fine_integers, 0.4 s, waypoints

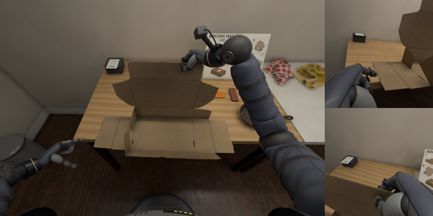R 577 -72 1122, 3 57 -82, 100 -4 1, 0, tips 18 52 117, 21 63 125, 4 63 124, -12 62 122, -27 62 109. L 360 396 827, 14 -76 -63, -98 0 -21, 72, tips 15 13 123, 16 -106 124, 6 -44 75, -10 -40 66, -21 -39 59. Base. Head 0 52. Camera 125 0 1464, 62 0 -79, 0 -100 0
57688,-7171,112233,-19145,-18521,-6129,0,1779,5195,11700,2117,6331,12475,412,6252,12417,-1205,6219,12178,-2703,6244,10947,36022,39594,82697,16749,-18379,10014,7232,1503,1255,12281,1565,-10592,12363,625,-4363,7480,-993,-4012,6638,-2098,-3862,5948,0,0,0,7,9061

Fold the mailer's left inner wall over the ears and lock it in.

57689,-7174,111862,-19196,-18405,-5982,0,1969,7508,10042,1993,4704,11912,493,4771,11660,-1117,5647,12029,-2699,6345,10954,36059,39586,82680,16751,-18376,10009,7811,1520,1254,12284,1976,-10585,12366,476,-6600,11263,-1092,-4847,9809,-2098,-4012,8048,-3,2,2,-16,9062
